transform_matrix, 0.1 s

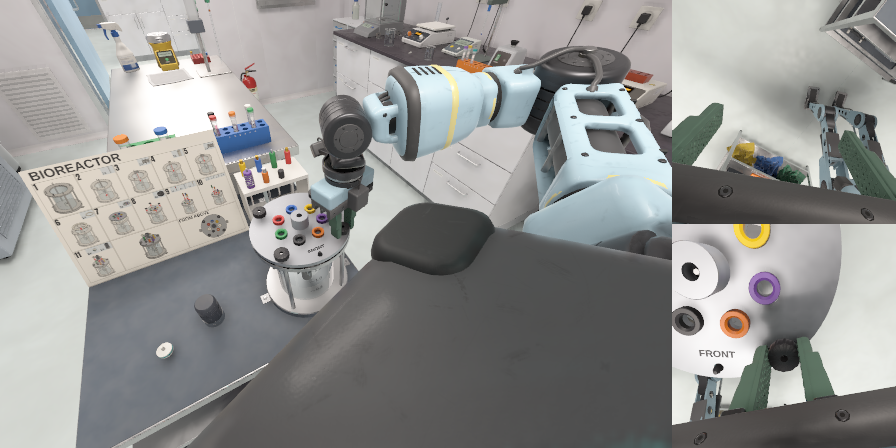R 370 -358 227, 0 0 -100, -6 -100 0, 26. L 308 410 386, 0 0 -100, 0 -100 0, 110. Base. Head -49 45. Camera 131 -62 621, 46 -53 -71, -76 -65 0
right matrix: 0.998 -0.058 -0.002 0.370 -0.058 -0.998 -0.004 -0.358 -0.002 0.004 -1.000 0.227; gripper: 0.026
left matrix: 1.000 0.001 0.001 0.308 0.001 -1.000 -0.001 0.410 0.001 0.001 -1.000 0.386; gripper: 0.110
base: 0.000 0.000 0.000
head: -0.857 0.793

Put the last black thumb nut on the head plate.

right matrix: 0.998 -0.058 -0.002 0.370 -0.058 -0.998 -0.004 -0.356 -0.002 0.005 -1.000 0.226; gripper: 0.036
left matrix: 1.000 0.001 0.001 0.308 0.001 -1.000 -0.002 0.411 0.001 0.002 -1.000 0.386
